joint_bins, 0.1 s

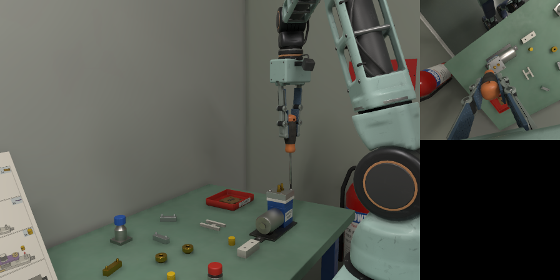R joints 5 15 -47 93 11 77 145, 354 -313 266, 0 0 -100, 32 95 0, 30. Torso joints 375. Base. Camera -69 605 402, 59 -79 -16, -80 -60 -2

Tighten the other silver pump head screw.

128 128 128 128 128 128 128 39 128 128 128 128
